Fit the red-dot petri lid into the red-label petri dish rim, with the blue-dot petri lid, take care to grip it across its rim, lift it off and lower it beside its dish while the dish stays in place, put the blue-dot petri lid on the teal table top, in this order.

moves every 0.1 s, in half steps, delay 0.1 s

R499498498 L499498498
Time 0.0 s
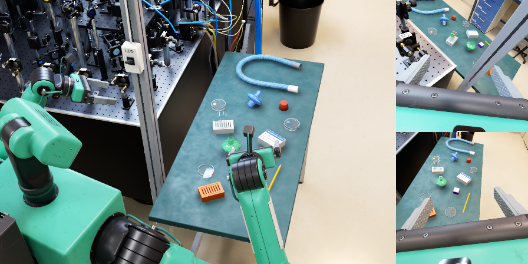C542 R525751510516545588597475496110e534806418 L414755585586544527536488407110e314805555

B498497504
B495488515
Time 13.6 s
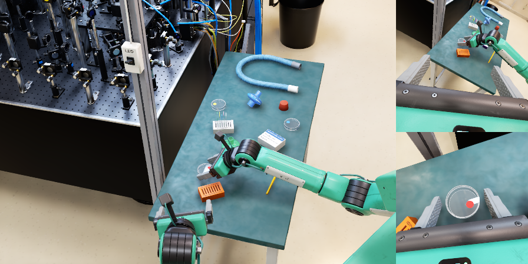C542 R486831566433567532543500590077e608811514 L476755463502544590599488504110e473805359

hold
hold
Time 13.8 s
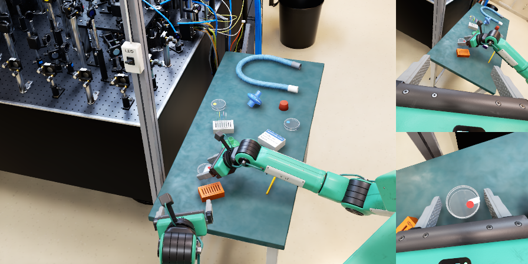C542 R486831566433566532543500590077e608811514 L476755463502544590599488504110e473805359

R502488499
R502472499500500500506
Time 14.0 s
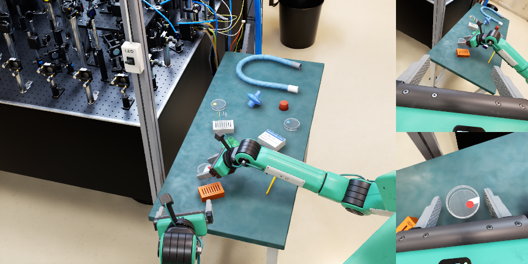C542 R486830566433567532543500590077e608811514 L476755463502544590599488504110e473805359

R502450499
R507432502501502502500
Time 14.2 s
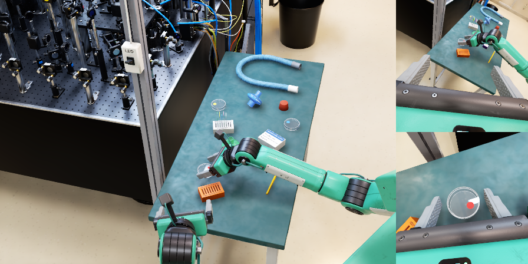C542 R486828566433567532543500590081e608810515 L476755463502544590599488504110e473805359

R525426514
R544432529501502502500
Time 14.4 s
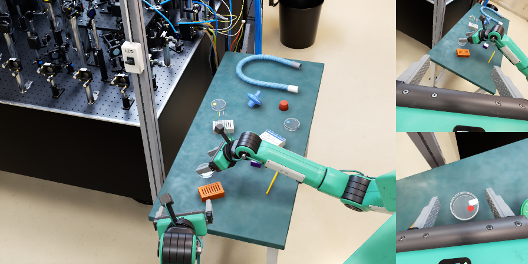C542 R487821566433566533544500590083e608808517 L476755463502544590599488504110e473805359

R563452544501502502500
R578480552501502502500e554504520
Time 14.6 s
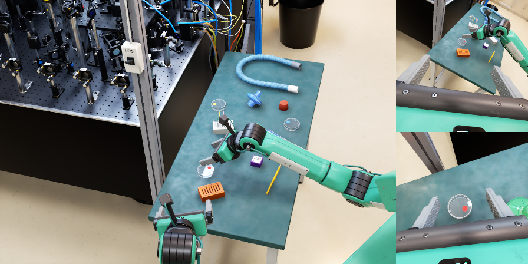C542 R493812570432565534545500589083e614806521 L476755463502544590599488504110e473805359

R583494555501502502500e559508516
R583496555501502502500e561504518
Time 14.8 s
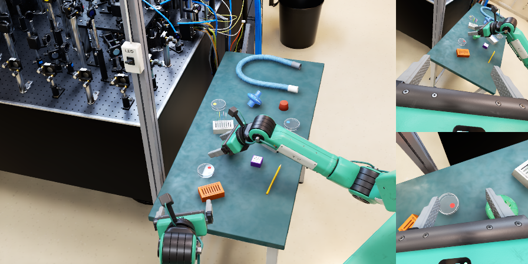C542 R502811576432565535545500589083e621807523 L477755463502544590599488504110e473805359

R583496555501502502500e563502515
R585498557501502502500
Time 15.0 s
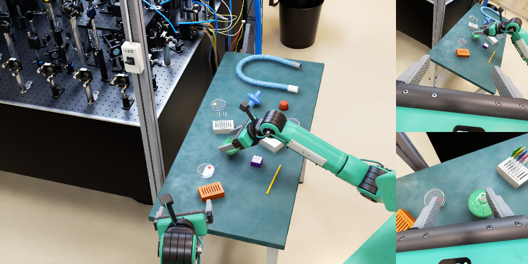C542 R509811581432565535546500589083e624807524 L477755463502544590599488504110e473805359

R585500555501502502500
R583498555501502502500
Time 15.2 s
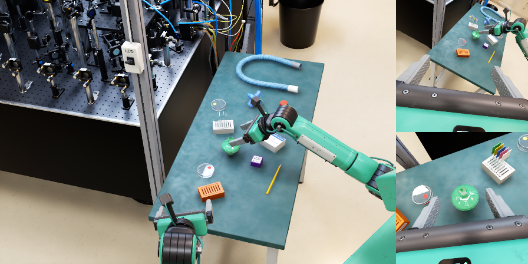C542 R520811589432564536547500588083e636807526 L477755463502544590599488504110e473805359

R583498555501502502500
R583496555502502501500
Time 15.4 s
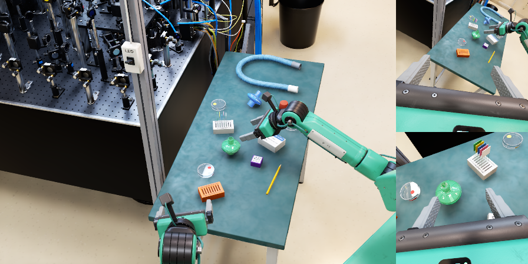C542 R530811595432563537547500588083e642806528 L477755463502544590599488504110e473805359

R583498557502502501500
R583498555501502502500e545492506
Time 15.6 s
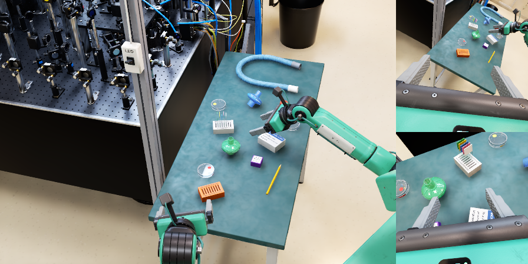C542 R539810601432563538548500588083e649805529 L477755463502544590599488504110e473805359

R583496555501502502500e541490505
R583498555e541486505
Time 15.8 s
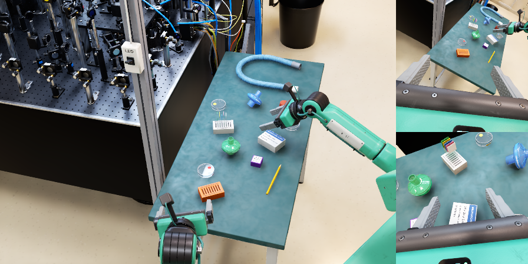C542 R548810608431562538549500587083e654804529 L477755463502544590599488504110e473805359

R585500555501502502500e538486503
R582506553502504501500
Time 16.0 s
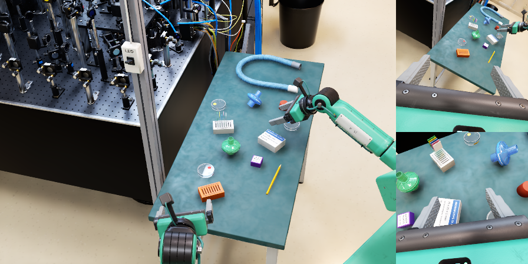C542 R555810612431562538549500587083e657803529 L477755463502544590599488504110e473805359

R570518546
R554530536501502502500
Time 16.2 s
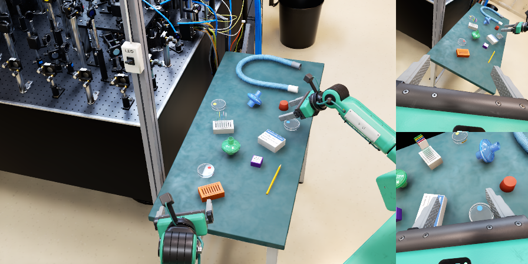C542 R566812620431561540550500587083e663801529 L477755463502544590599488504110e473805359

R531532520501502502500
R512526505
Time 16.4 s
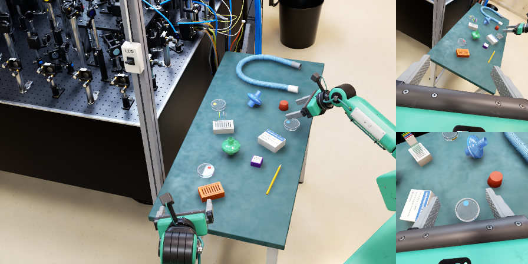C542 R570815623431560540550500586083e664801529 L477755463502544590599488504110e473805359

R502512499
hold
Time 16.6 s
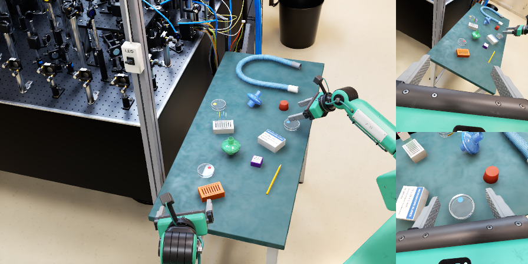C542 R572818624431560540551500586083e664802528 L477755463502544590599488504110e473805359

hold
hold
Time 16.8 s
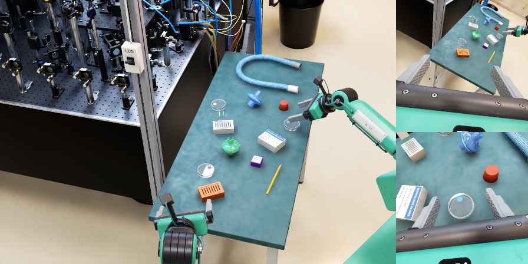C542 R572819624431560541551500586083e664802528 L477755463502544590599488504110e473805359

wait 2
R499496496
hold
R499498496
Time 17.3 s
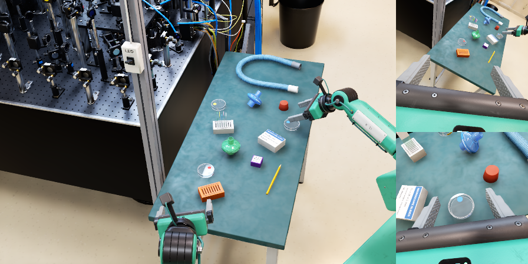C542 R572818624431560541551500586083e664802528 L477755463502544590599488504110e473805359

hold
hold
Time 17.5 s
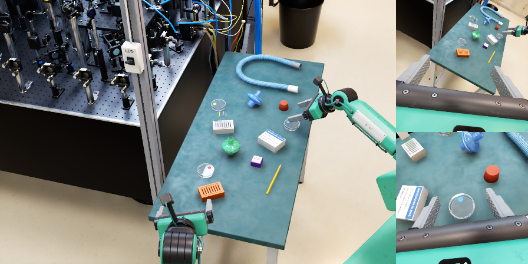C542 R571819624431560541551500586083e664802528 L477755463502544590599488504110e473805359

R497504497
R494514495
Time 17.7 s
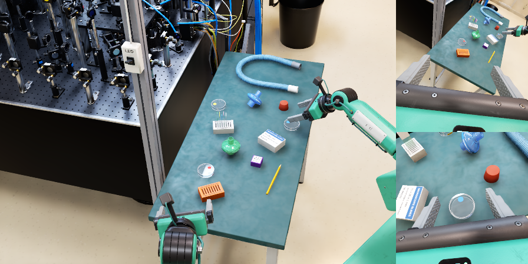C542 R571819624431560541551500586083e664803528 L477755463502544590599488504110e473805359

R491528496
R489534497
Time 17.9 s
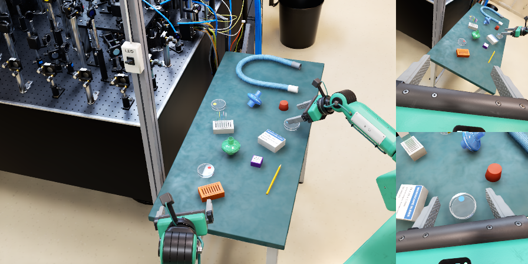C542 R570822623431560541551500586083e663804528 L477755463502544590599488504110e473805359

R491532496
R494526495
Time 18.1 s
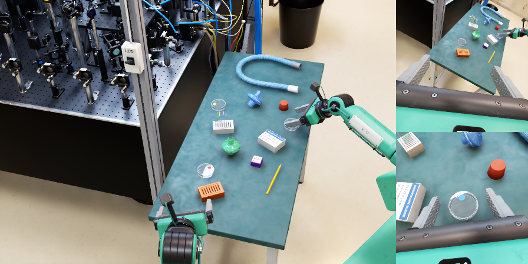C542 R569825623431560541551500586083e662804527 L477755463502544590599488504110e473805359

R499520496
R501516498
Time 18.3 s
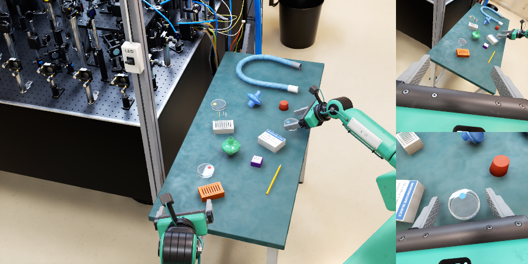C542 R569829623431560541551500586083e662806526 L477755463502544590599488504110e473805359

hold
hold
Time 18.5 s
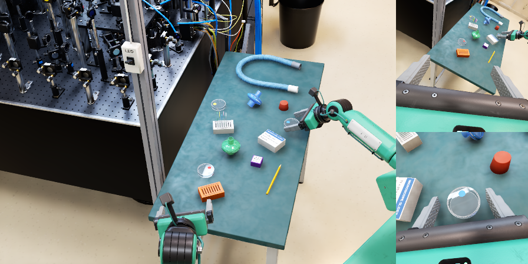C542 R569830623431560540551500586083e661806526 L477755463502544590599488504110e473805359

hold
hold
R502498499500500500474
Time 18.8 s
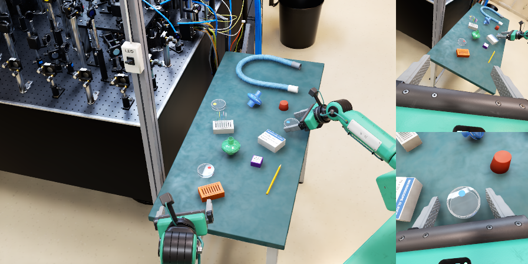C542 R569830623431560541551500586083e661806526 L477755463502544590599488504110e473805359

hold
hold
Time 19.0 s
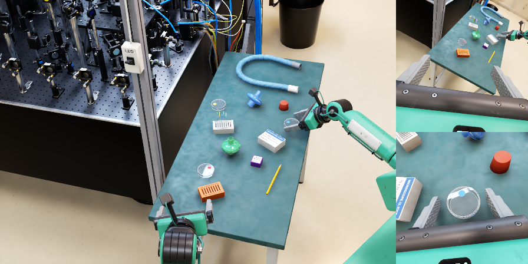C542 R569830623431560540551500586061e661806526 L477755463502544590599488504110e473805359

R499496498
R499494498
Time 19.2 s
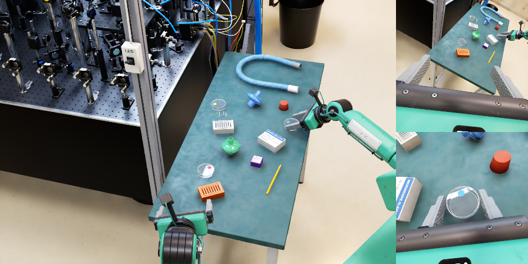C542 R569830623431560540551500586060e661806526 L477755463502544590599488504110e473805359

R499488498500500500496
R499480498
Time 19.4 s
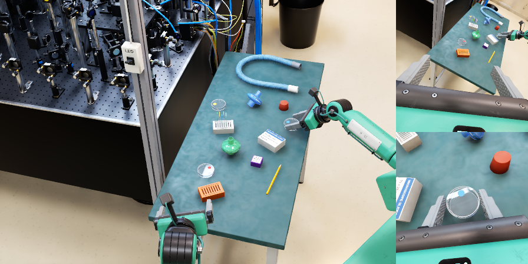C542 R569830623431560540551500586060e661806526 L477755463502544590599488504110e473805359

R498474501500498500500e489496505
R490472503500494500500
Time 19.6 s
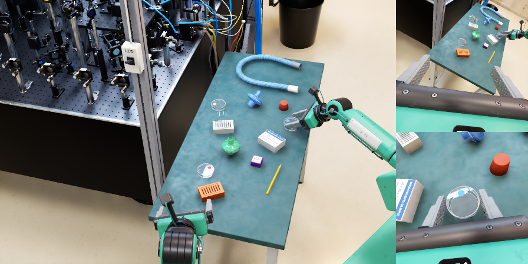C542 R568828623431560541551500586060e662805527 L477755463502544590599488504110e473805359

R467470514500486500500
R445472526500480500500
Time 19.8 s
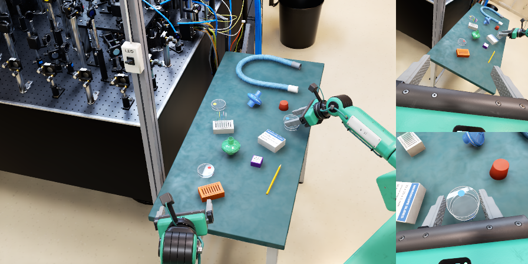C542 R567824624430560538548500588060e657803529 L477754463502544590599488504110e473805359

R434498530500476500500
R437524529502474499500
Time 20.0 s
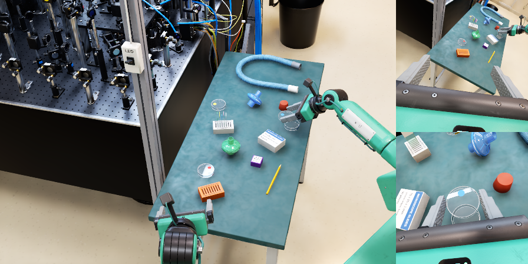C542 R559822628427560531540500592060e647798533 L477755463501544590599488504110e473805359

R457530517502480499500
R479524506502488499500
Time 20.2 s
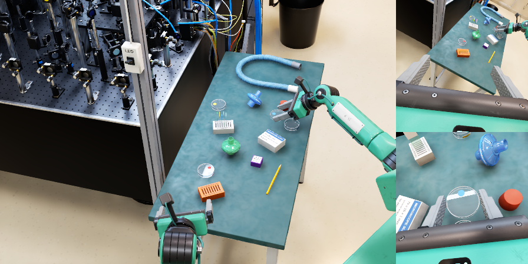C542 R554825630424560526532500595060e641795535 L477755463501544590599488504110e473805359

R494512502
R499502498
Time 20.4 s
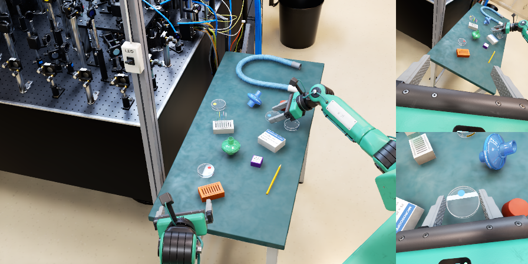C542 R551828631423560522527500596060e636793536 L477755463502544590599488504110e473805359

hold
hold
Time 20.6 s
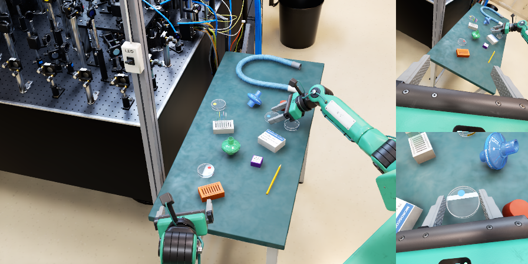C542 R551829631423560522527500596060e635793536 L477755463502544590599488504110e473805359

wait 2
R503498497
R504498499
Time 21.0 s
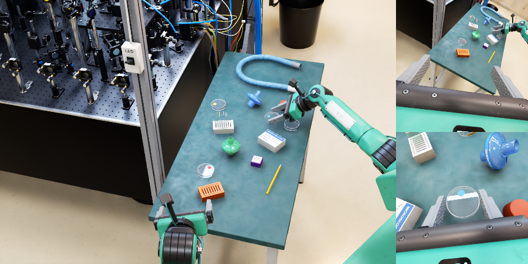C542 R551829631423560522527500596060e635793536 L477755463502544590599488504110e473805359

hold
hold
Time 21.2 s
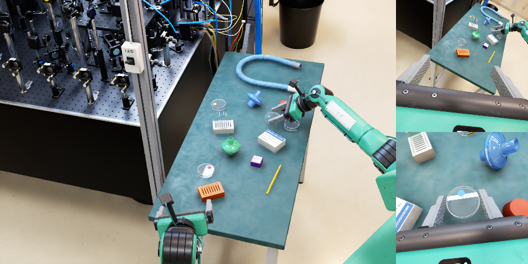C542 R551829632423560522527499596060e635793536 L477755463502544590599488504110e473805359

hold
R501504496
R501510496
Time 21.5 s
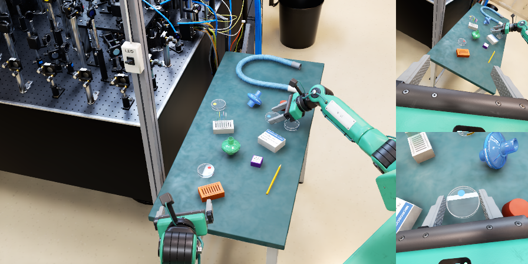C542 R551829632423560522527500596060e635792536 L477755463502544590599488504110e473805359

R501512498
R502510499
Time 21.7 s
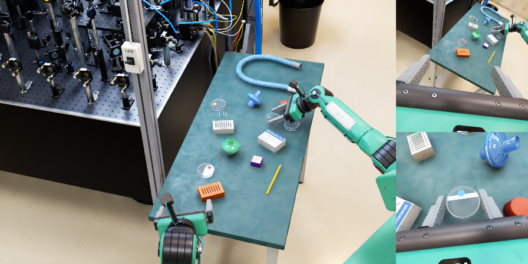C542 R551831631423560522527500596060e635793536 L477755463502544590599488504110e473805359

R501506498
hold
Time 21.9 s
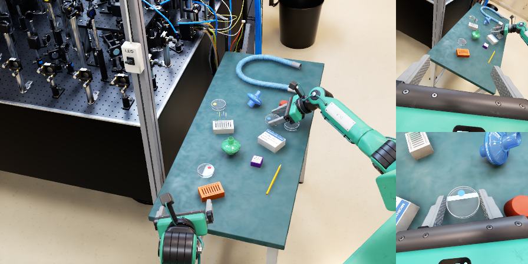C542 R551832632423560522527500596060e634793536 L477755463502544590599488504110e473805359

R501500498499500498500
hold
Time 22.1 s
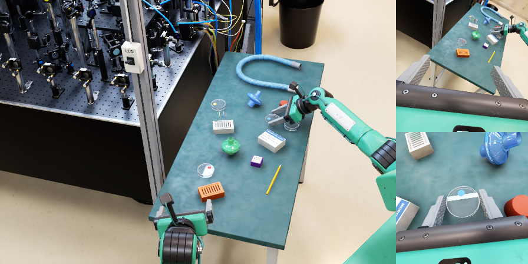C542 R551832631423560522527500596060e634793536 L477754463502544590599488504110e473805359

hold
R501500498500500500517
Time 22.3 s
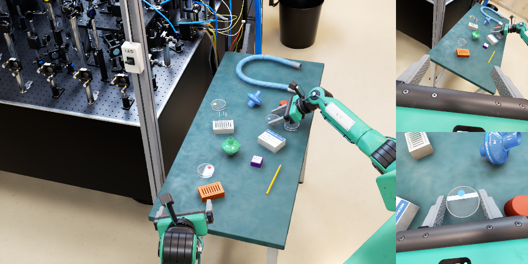C542 R551832632423560522527500596060e634793536 L477755463502544590599488504110e473805359

hold
hold
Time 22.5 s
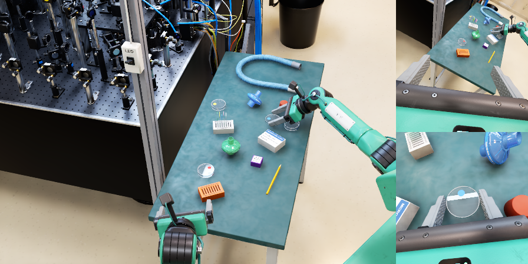C542 R552832632423560522527500596073e634792536 L477755463502544590599488504110e473805359

hold
R499498496
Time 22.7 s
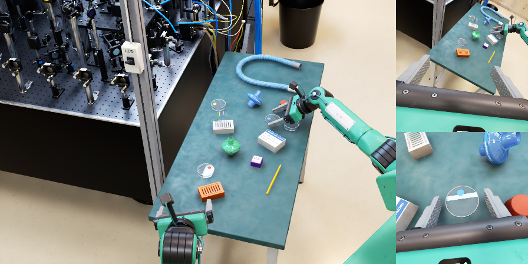C542 R552832632423560522527500596076e634793536 L477755463502544590599488504110e473805359

R499490496
R499478496
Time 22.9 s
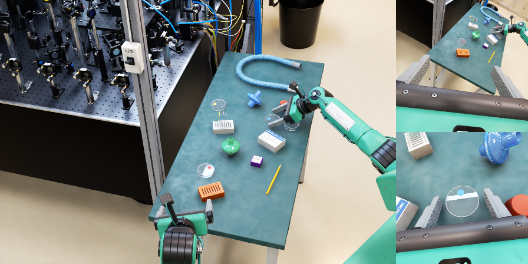C542 R552832632423560521527500596077e634793536 L477755463502544590599488504110e473805359

R507458496
R515442494500498500500
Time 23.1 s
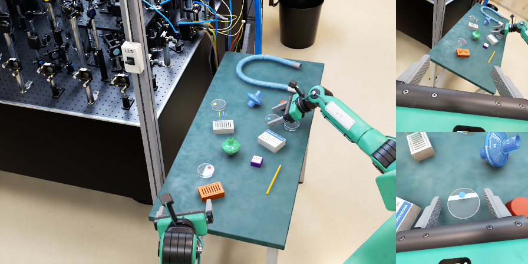C542 R552828631423561522527500596077e636792536 L477755463502544590599488504110e473805359

R528434490500494500500
R540430486499490498500e529490508
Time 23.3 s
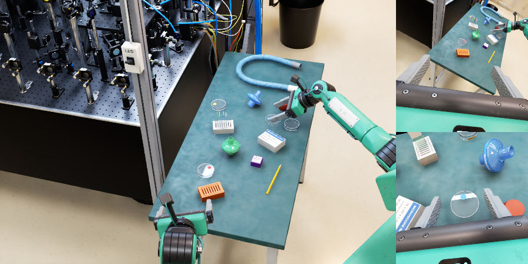C542 R553822631423561521526500597077e638792537 L477755463502544590599488504110e473805359

R543438483499488498500
R537450485499488498500
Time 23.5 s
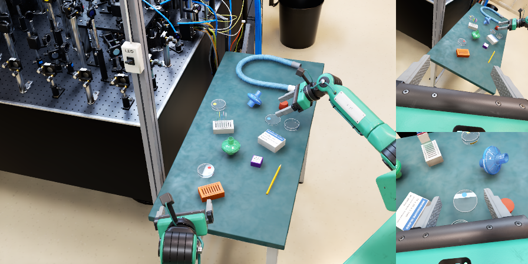C542 R559814629423562517521500598077e644791538 L477755463502544590599488504110e473805359

R526466490499492498500
R516478491
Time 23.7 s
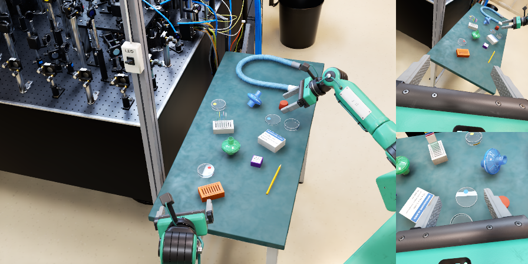C542 R562810628423562514518500598077e646790538 L477754463502544590599488504110e473805359

R508488493500498500500
hold
